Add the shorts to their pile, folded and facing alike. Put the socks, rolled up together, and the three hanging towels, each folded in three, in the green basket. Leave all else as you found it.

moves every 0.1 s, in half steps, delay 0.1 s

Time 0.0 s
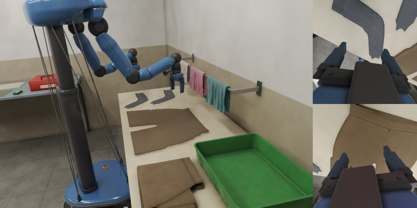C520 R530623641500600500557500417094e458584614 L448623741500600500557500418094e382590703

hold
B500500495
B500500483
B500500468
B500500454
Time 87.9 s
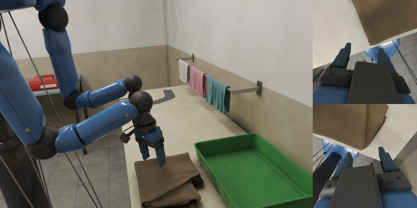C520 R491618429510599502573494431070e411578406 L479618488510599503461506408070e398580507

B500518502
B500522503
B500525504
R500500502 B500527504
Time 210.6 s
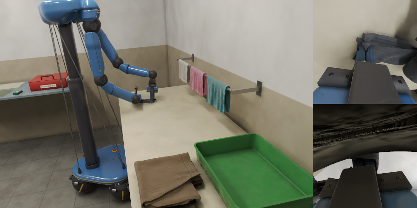C520 R445659733490522597401500490007e396594648 L481667724491600501401491513006e412585743

L495462505501498496500
L493464507501498496500
L492466509500496498500
L492468511500496498500
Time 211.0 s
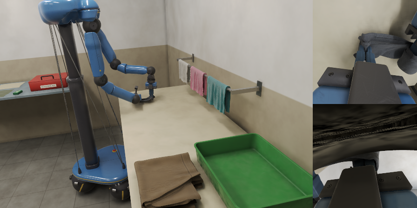C520 R445659733490522597401500490007e396594648 L479659726494600501401494511006e407587745

L492468511501496496500
L488470510501496496500
L486470512498496498500
L483472515498494498500
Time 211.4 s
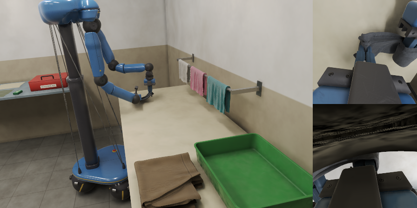C520 R445659733490522597401500490007e396594648 L477652728496600501400496508006e401589747

L481472517500494498500
L477474516500494498500
L477476516501494496500
L477478516501494496500
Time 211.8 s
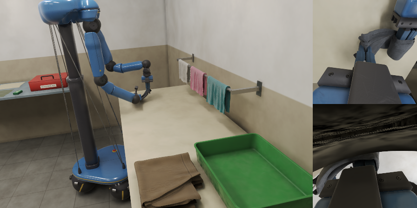C520 R445659733490522597401500490007e396594648 L472646732499600500400499503006e395591749

L475480516500496498500
L475482514501496496500
L474482512501494496500
L469484513501494496500
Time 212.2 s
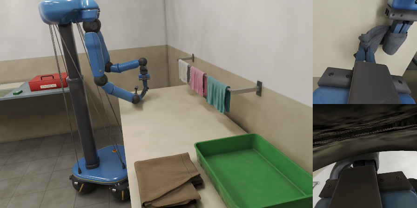C520 R445659733490522597401500490007e396594648 L467642735502600501400502500006e388593751

L467486513501494496500
L466486510501494496500
L466486508501494496500
L464488506499494496500
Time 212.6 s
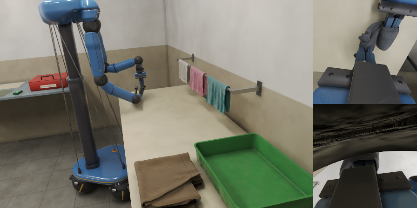C520 R445659733490522597401500490007e396594648 L459639738505600501400505495006e379594752

L464492506499494496500
L465494504501496496500
L467496502501496496500
L467500502501496494500
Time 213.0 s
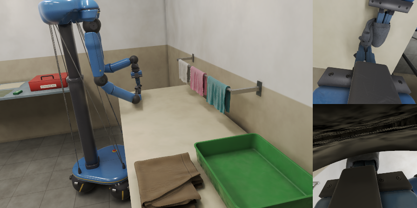C520 R445659733490522597401500490007e396594648 L452637739509600501401509492006e370594754

L465504500502498490500
L466506498502498490500
L466510498502498490500
L466512498500498490500
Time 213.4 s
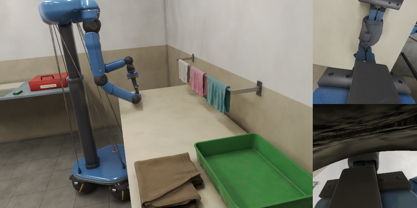C520 R445659733490522597401500490007e396594648 L444639738516599502402516490006e359593757

L466516496500498490500
L470516495502500490500
L473518493502500490500
L477520494500500488500
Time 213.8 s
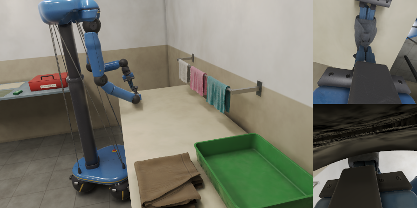C520 R445659733490522597401500490007e396594648 L438642737523597503403524490006e349590762

L481522495500500486500
L483526493502500486500
L483530493502500486500
L487532494501500484500
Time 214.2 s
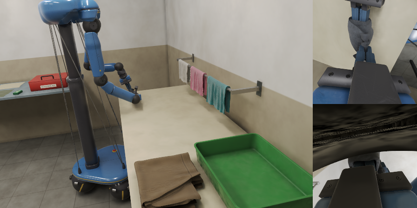C520 R445659733490522597401500490007e396594648 L434648736534594504407534490007e343587769

L489532494500500486500
L490522496501500492500
hold
hold
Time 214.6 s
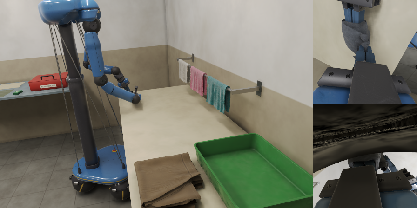C520 R444659733490522597401500490007e396594648 L432652735541591505409541490007e341586773

hold
hold
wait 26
R502500500 L502512498500500498500
R504502501 L505522497501500496500
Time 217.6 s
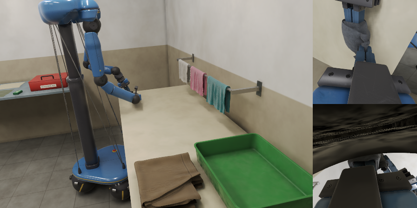C520 R444659733490522597401500490007e396594648 L433653735541591505409541490007e341586773

R504502501 L503524496501500496500
R502502500 L503520496501500494500
L503520496501500494500
R502500502 L503518496501500496500
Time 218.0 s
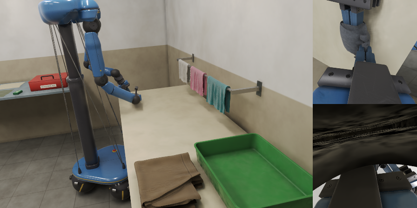C520 R445660733490522597401500490007e397594649 L434657734546589505412546491007e342586774

L502514498501500496500
R502498500 L502510498501500494505
L500510500
L500508500500500500508
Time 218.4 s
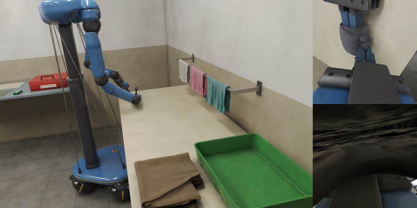C520 R445661733490523597401501490007e397594649 L434659734550586505414550491007e343586775

hold
L500504498502500502509
hold
L502502498500500500503
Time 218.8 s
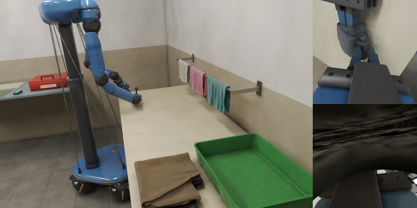C520 R445660733491522597400501490007e398594649 L434660734549587506414550491024e343586776

L502504498
L500506498
L498512498
L494520497
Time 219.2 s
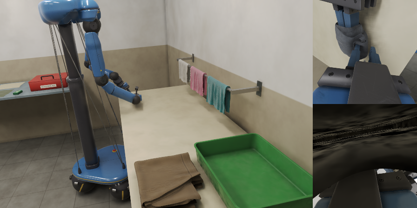C520 R445660733491522597400501490007e398594649 L433661734550587505414550491026e343586776

L492520497
L492516497500500500503
L488510498
L482504497500500500504
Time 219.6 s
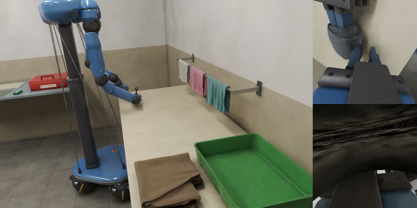C520 R445660733490522597401500490007e397594649 L432665733550587505414550491027e344586777

L476498496
L475494494
L473492493
L474492496500500502508
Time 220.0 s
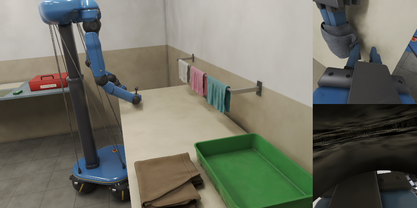C520 R445660733490522597401500490007e397594649 L426664732550587506414550491030e346585783

L482492499
L490488500499500504511
L495482503499500506500
L497478504499500508510
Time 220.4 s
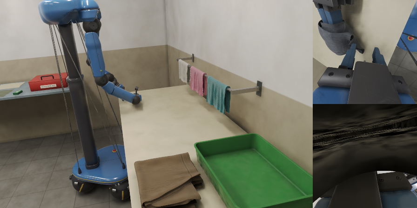C520 R445660733490522597401500490007e397594649 L423662732548588505413548490049e345584785

L501474506499500508500
L503468509501500508510
L505462509501500508500
L508458510499500508510
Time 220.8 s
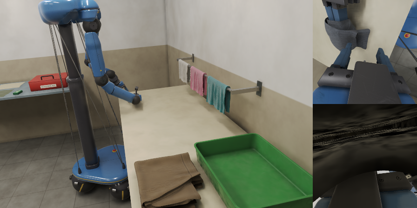C520 R445660733490522597401500490007e397594649 L423655733542591505410543490070e341583782

L514456513499500508500
L516456515499500508500
L510472510
hold
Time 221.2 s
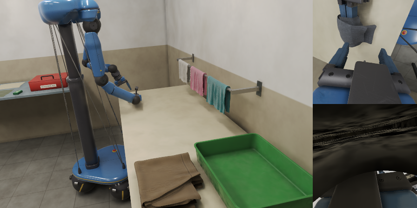C520 R445660733490522597401500490007e397594649 L426646736537593503408537490080e337583776

hold
hold
hold
hold
L502500498
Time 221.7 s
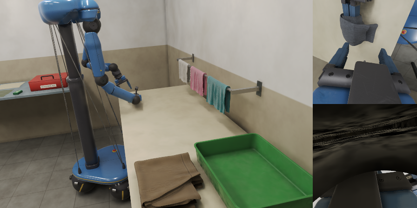C520 R445660733490522597401500490007e397594649 L426646736537593504408537490080e337583776

hold
hold
hold
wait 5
L527502507500500510504
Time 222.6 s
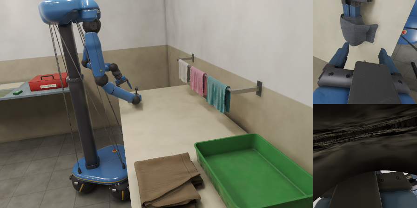C520 R445660733490522597401500490007e397594649 L426646736537593504408537490080e337584776

L555504512498500522509
L563504513498500526500
L555504512498500524513
L543508509498500524500
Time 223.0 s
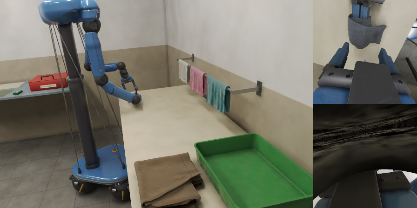C520 R445660733490522597401500490007e397594649 L438647739521598502403521490089e350591761

L532512505498500524504
L522520504499500520500
L516530501499500516500
L508544499500500514500
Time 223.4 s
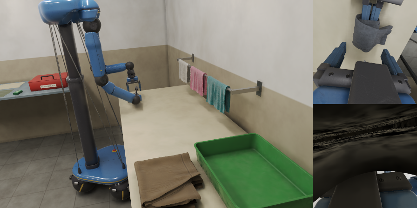C520 R445660733490522597401500490007e397594649 L444652739505600501401505490093e363593756

L504550499500500510500
L502544500
L500536500
L500528500
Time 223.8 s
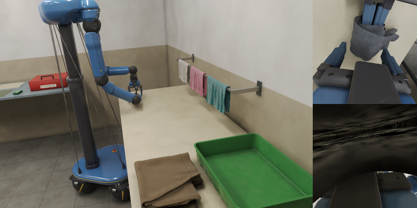C520 R445660733490522597401500490007e397594649 L445662739500600501401500490093e367594755

L500524500
L500520500
L500514500
L500506500
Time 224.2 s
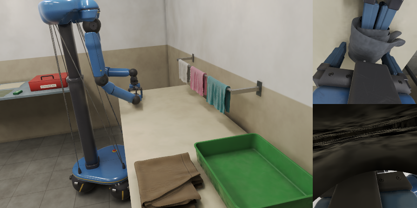C520 R445660733490522597401500490007e397594649 L445666739500600501401500490093e367594755

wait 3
L500500500
hold
L500500500500500502497
hold
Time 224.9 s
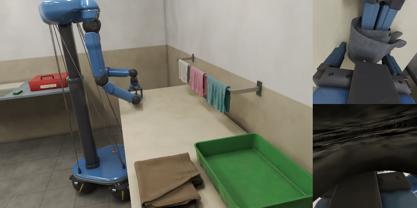C520 R445660733490522597401500490007e397594649 L445667739500600501401500490093e368594755

hold
hold
L500500500500500500497
hold
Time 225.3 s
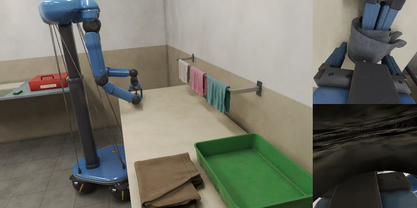C520 R445660733490522597401500490007e397594649 L445667739500600501401500490087e368594755

L500498500500500500497
hold
L500500500500500500497
hold
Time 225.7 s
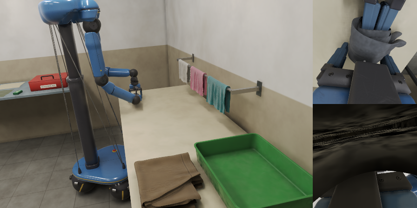C520 R445660733490522597401500490007e397594649 L445667739499600501401500490081e368594755

L500500500500500498497
hold
L498498500500500500497
L500498500
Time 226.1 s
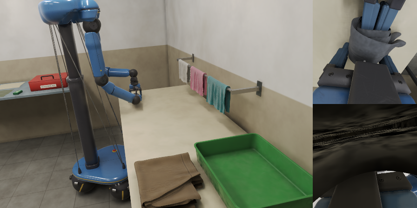C520 R445660733490522597401500490007e397594649 L445666739500600501401500490075e367594755

L500500500500500500497
hold
L500500500500500500497
hold
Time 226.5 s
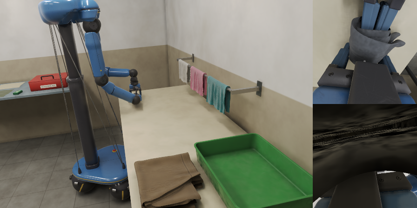C520 R445660733490522597401500490007e397594649 L445667739500600501401500490069e368594755

L500500500500500500497
hold
L500498500500500500497
hold
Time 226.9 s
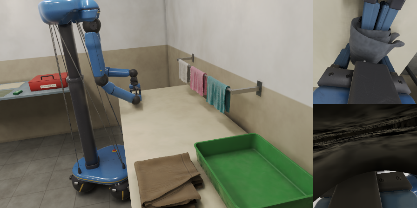C520 R445660733490522597401500490007e397594649 L445666739500600501401500490063e368594755

L500500500500500500497
hold
L500500500500500500497
hold
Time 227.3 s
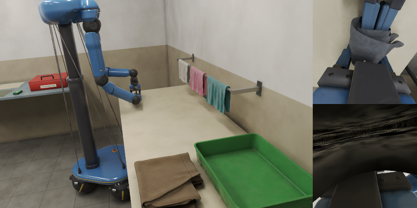C520 R445660733490522597401500490007e397594649 L445667739500600501401500490058e368594755

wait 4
L500498500500500500497
hold
L500500500
L500500500500500500497
hold
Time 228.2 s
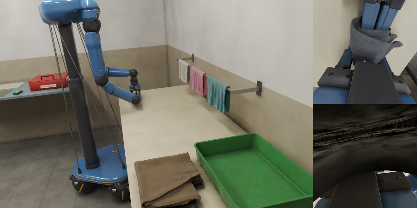C520 R445660733490522597401500490007e397594649 L445667739500600501401500490051e368594755

L500500500500500500497
hold
L500500500500500500497
hold
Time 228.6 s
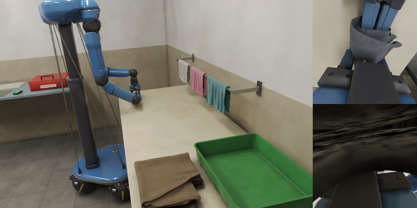C520 R445660733490522597401500490007e397594649 L445667739500600501401500490046e368594755

L500498500500500500497
hold
L500500500500500500497
hold
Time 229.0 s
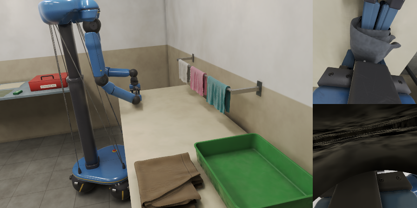C520 R445660733490522597400500490007e397594649 L445666739500600501401500490041e368594755

L500500498498500500497
hold
hold
hold
